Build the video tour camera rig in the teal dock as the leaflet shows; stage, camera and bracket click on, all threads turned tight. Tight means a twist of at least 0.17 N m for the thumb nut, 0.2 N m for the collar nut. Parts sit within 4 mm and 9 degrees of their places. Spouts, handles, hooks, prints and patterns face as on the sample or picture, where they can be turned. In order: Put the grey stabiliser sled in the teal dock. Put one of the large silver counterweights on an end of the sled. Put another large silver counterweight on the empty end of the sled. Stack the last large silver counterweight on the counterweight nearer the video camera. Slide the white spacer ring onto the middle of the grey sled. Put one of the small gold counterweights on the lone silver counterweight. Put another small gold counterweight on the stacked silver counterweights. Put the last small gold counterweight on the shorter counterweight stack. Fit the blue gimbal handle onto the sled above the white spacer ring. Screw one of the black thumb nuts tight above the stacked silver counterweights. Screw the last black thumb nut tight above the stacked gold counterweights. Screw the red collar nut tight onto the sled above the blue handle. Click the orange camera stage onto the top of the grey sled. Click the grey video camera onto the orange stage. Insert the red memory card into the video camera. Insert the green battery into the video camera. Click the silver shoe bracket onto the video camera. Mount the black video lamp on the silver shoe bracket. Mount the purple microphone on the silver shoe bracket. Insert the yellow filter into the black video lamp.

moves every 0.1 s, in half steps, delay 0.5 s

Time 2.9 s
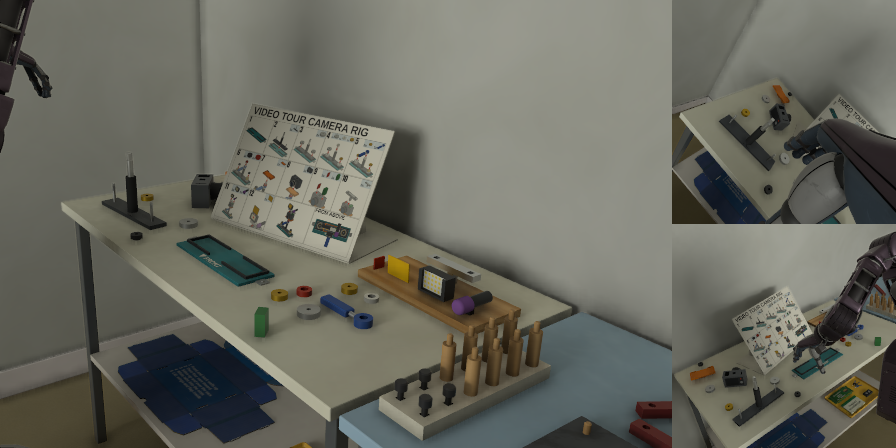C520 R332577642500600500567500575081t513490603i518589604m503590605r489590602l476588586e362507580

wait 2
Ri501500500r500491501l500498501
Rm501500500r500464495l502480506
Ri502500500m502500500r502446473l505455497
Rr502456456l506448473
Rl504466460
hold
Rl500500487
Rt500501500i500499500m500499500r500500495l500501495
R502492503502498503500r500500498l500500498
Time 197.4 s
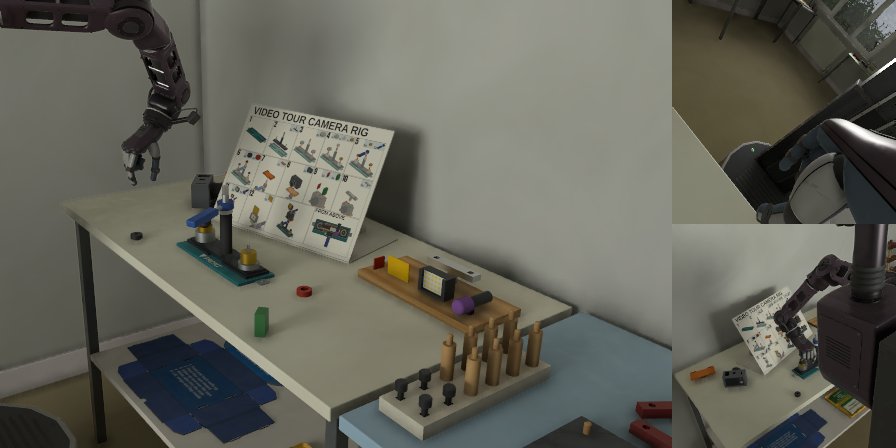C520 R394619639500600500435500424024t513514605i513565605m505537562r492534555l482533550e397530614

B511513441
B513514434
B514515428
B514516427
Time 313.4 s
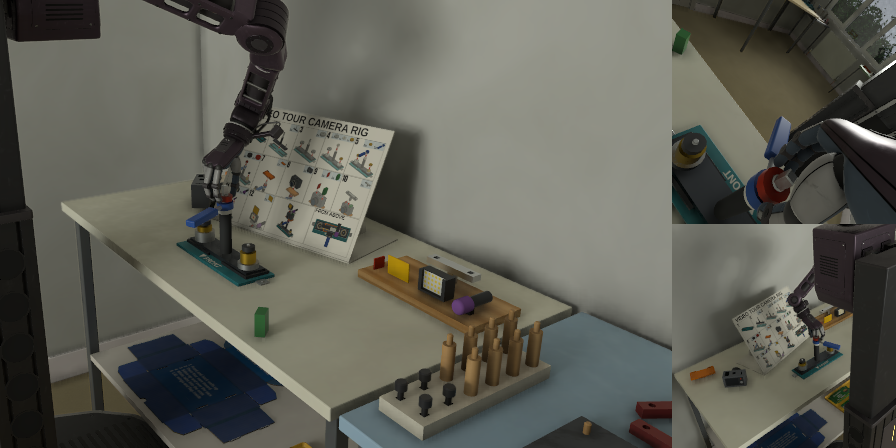C520 R440623626499600500445499417032t513517604i520561605m505562605r492534555l482533550e461533600

R498500501500604500500t501513498i500493499m500496498r500500498l500500498
R498500501500618500500t502517496i500492498m500493497e518504417
R497498499500622500500r500500497l501500498
R497498499500622500500t503516496i499492498m499491497l501500498
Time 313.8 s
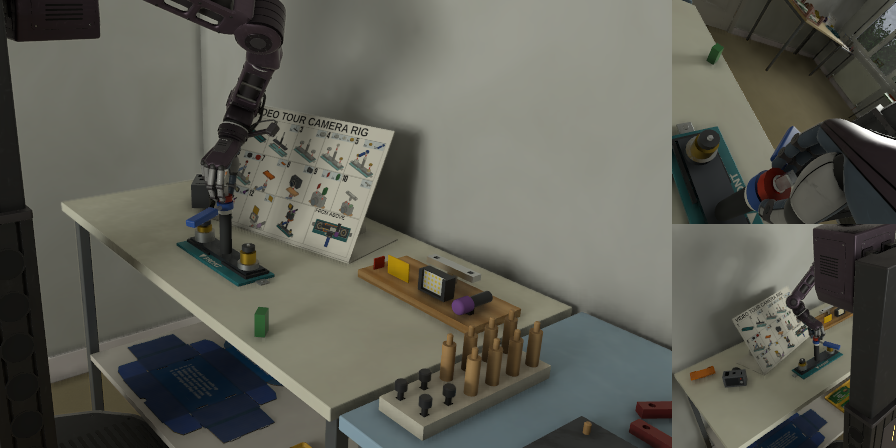C520 R440623625500600499454499411028t512518605i520559606m505557606r492534555l482532550e460533603

R497498499500620500500r500500498e508496404
R497498499500620500500r500500498l500500498
R497498499500614500500e502484417
R496498498502602499500m500492497r500500498l500500498
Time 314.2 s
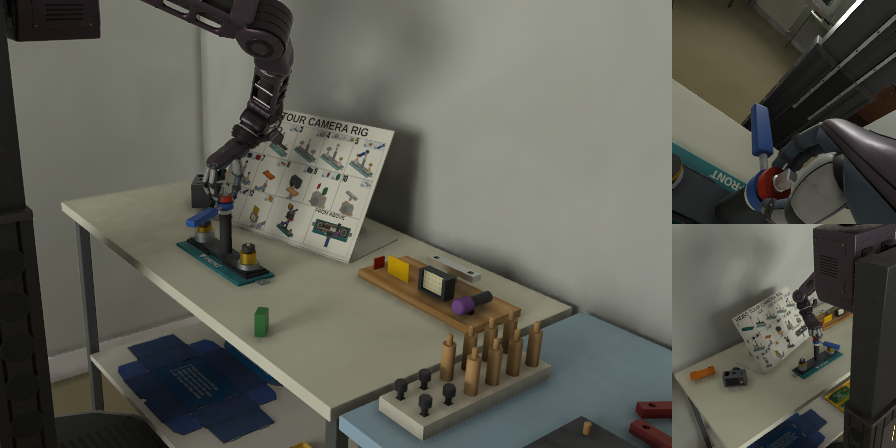C520 R440623626500600500407500462025t512520604i520558605m506557605r492534554l482532549e463534592

R496498498503578501500
R496498500503552501500r500500498l500501498
R496498500500528500500
hold
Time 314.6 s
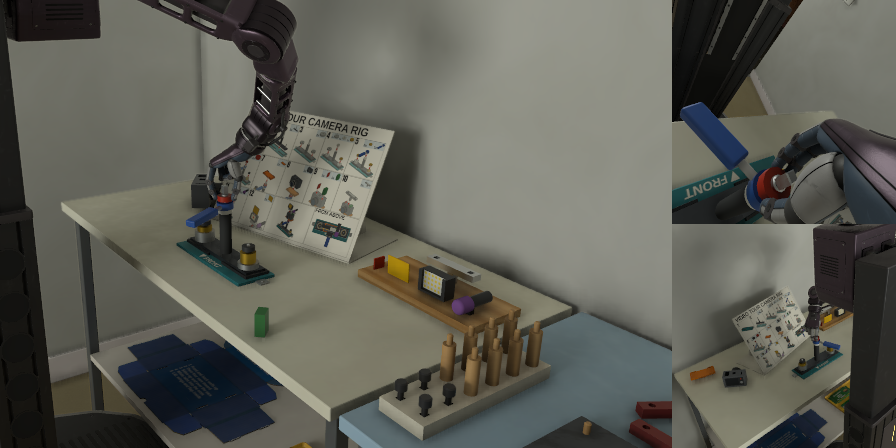C520 R440623626500600499409500542025t512520604i520557605m505557605r492534551l483533546e465533574

Rt503511497i499494499m500495498r500501499l500501499
hold
Rr500501499
Rr500501499l500501499
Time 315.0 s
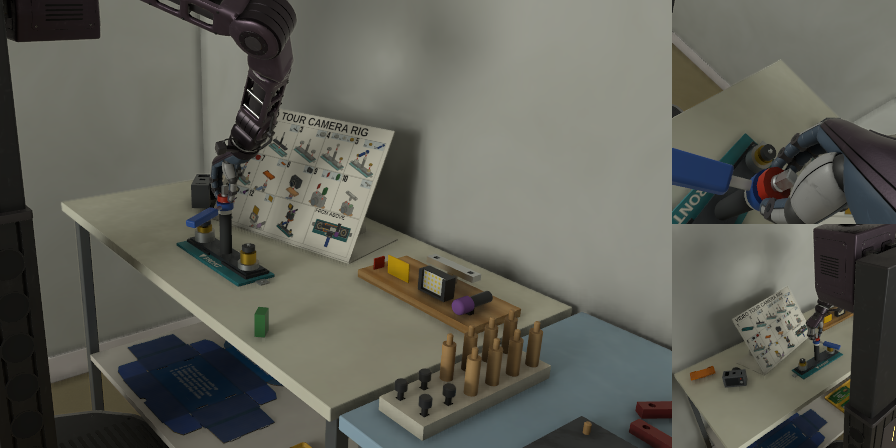C520 R440623625500600500439500579025t512520605i520557605m505557605r492534549l482533544e465530565

hold
R497498502
hold
R496498500
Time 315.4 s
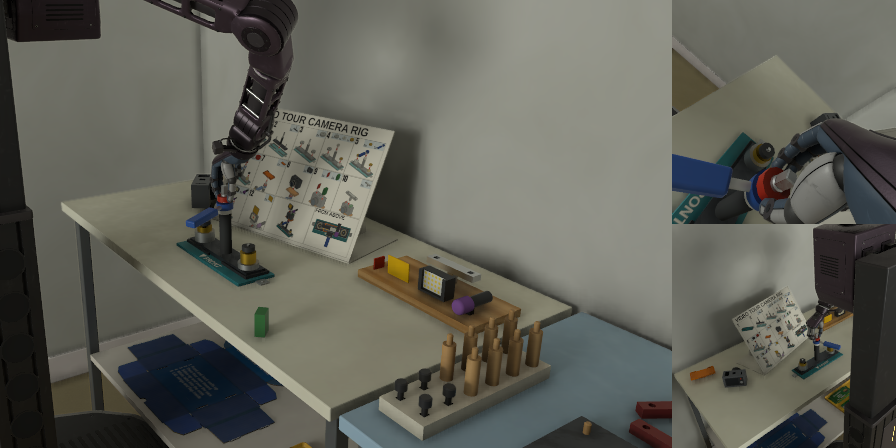C520 R440623625500600500441500581025t513520604i520558605m505557605r492534548l482534543e465529566

R496498500
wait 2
R497498502500502500500t501506499i499497499m500497499
Rt500501500i500500501m500499500
R496498500500498500500t500498500i500502500m500502500e495508487
R497498499500484500500t500496500i500505500m500505500
R497500499500454500500
R497500499500422500500
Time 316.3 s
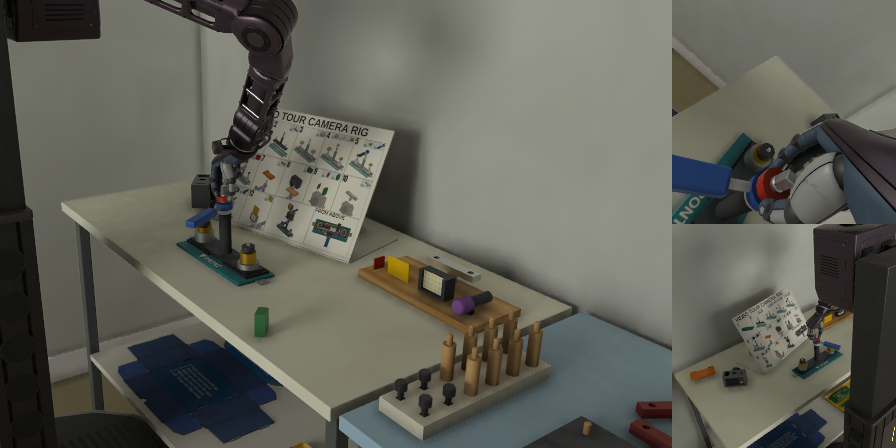C520 R440623625500600500441500580025t513519604i520557605m505557605r492535547l482535543e465529566

R498500501500398500500t501500500i500502500m500503500r500499503l500499503e499522552
R499498503500384500500
R499498503500378500500r500498504l501498505e501506595
R499498503500378500500r500500505l500500503
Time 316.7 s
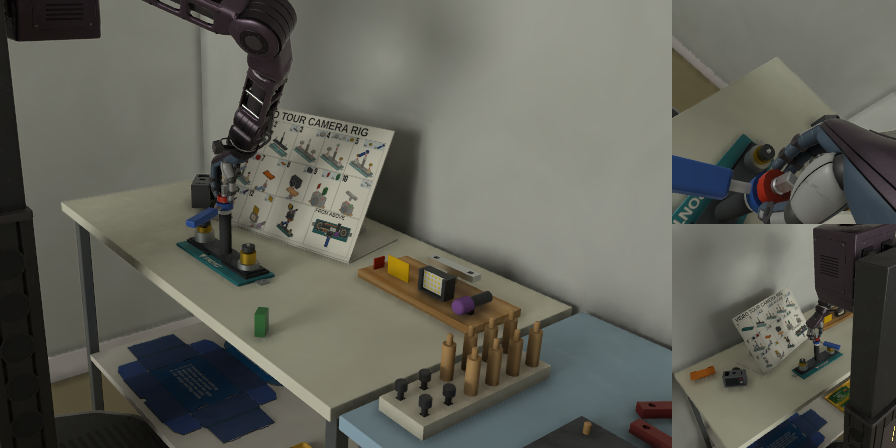C520 R440623626500600500438500578030t512516605i520559606m505559605r492535547l482535543e465530565

R498500501499378498500r500500504l500500503e493494605
R498500501499378498500l500500501
R500500500499384498500r500500502l501499502e485488591
R500500500499398498500t500505500i500494500m500495500
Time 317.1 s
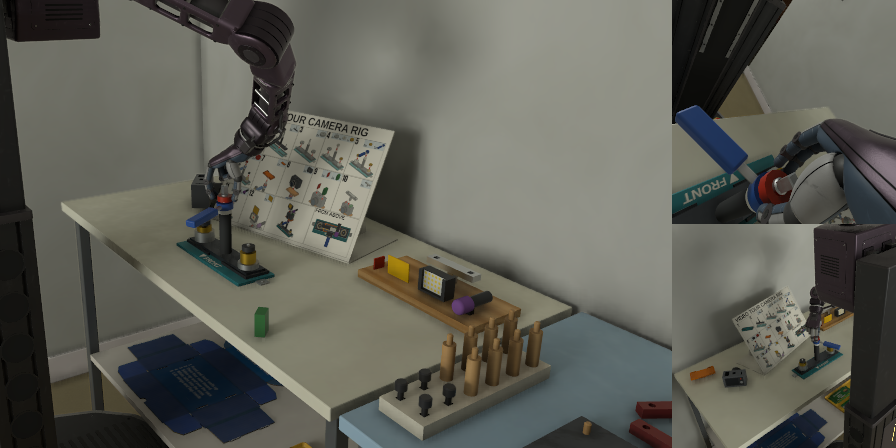C520 R440623625499600500404499527036t513515604i520563606m505563605r492534549l482534545e464535573

R501498502499420498500
R498498501499448498500i500494500m500495500e491486540
R498498501499478498500t499504500i500499500m500495500
R498500501499506498500t499499500m500495500e500490512
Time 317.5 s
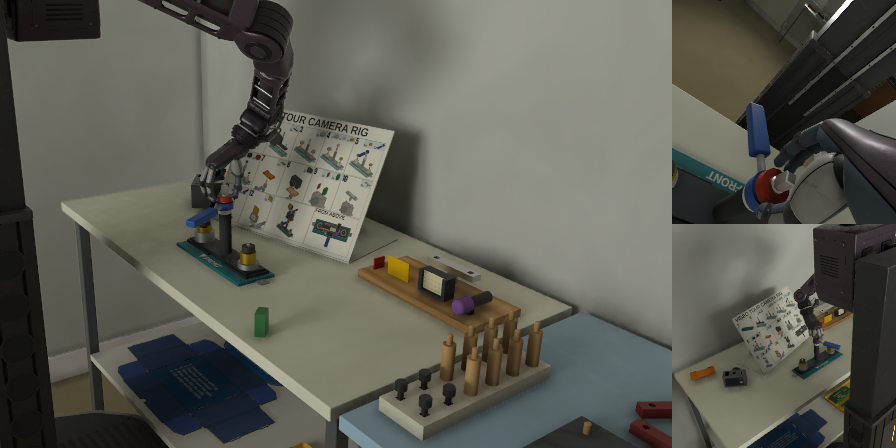C520 R439623625499600501415499447036t513515604i520563606m505564605r492534554l482534548e463535592

R498500501500546500500t500502499i500496499m500499499e509496483
R498500501502580499500t501508498i500493498m500497498r500500499l500500499
R499500498500602500500t501512497i499493498m500496498r500500497l500500498
R499500498500614500500
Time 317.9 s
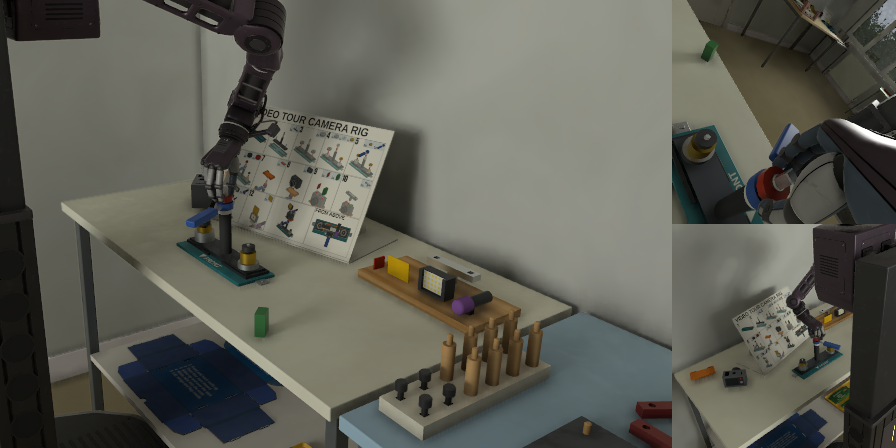C520 R440623625499600500456499410028t513519605i520559606m505559605r492534555l482533550e460533603

R497498499500620500500t502512498l501500498
R497498499500622500500t504513498i499493499m500495499r500500498l501500498
R497498499500622500500t504515497r500500498e509494402
R497498499500620500500i499492498m500494498r500500498l500500498
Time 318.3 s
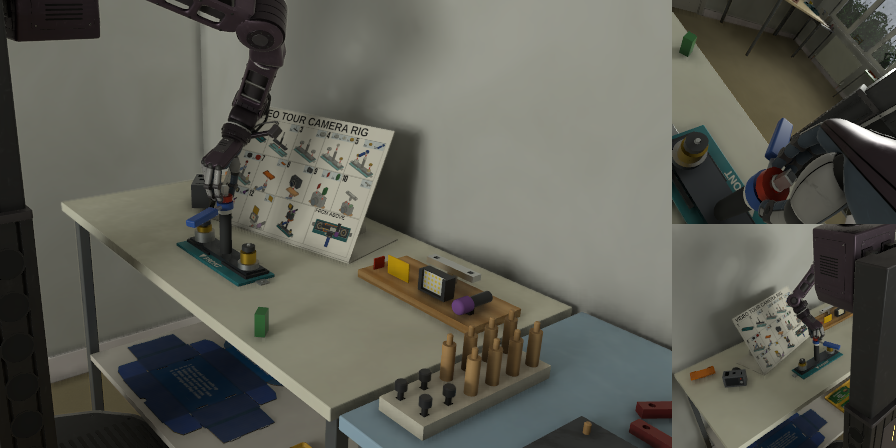C520 R439623626500600500435500424027t512518604i520558605m505557605r492534555l482533550e462532601

R497498499500614500500t504515496r499500498l500500498
R495498499502602499500r499500498e501482439
R495498499503578501500r500500498l500501498
R495498499503552501500t503511498i499494499m500496499l500500499
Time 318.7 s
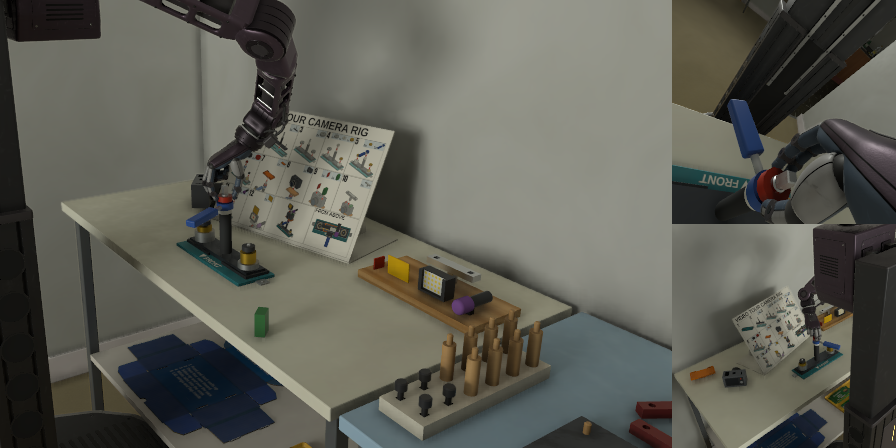C520 R440623626500600500400500492025t511520604i520557605m505557605r492534552l483533547e464534583

R496498500500530500500t501504500i500498500m500499500r500500501l500500501
Rt500499500i500501500m500501500e501496497
R496500500500498500500t500497500i500503500m500503500
R496500500500484500500t500496500i500505500m500505500
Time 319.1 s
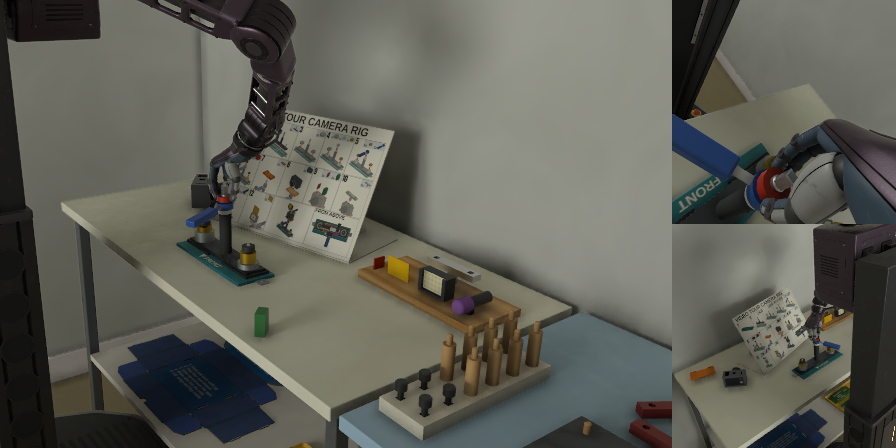C520 R440623626500600499423500564025t512520604i520557605m505557605r492533550l483533545e465531568

R497500499500454500500
R498500501500422500500t500498500i500503500m500503500r500500501
R498500501500396500500r500500503l500500501e499522552
R498500504500384500500t501500500l500500503
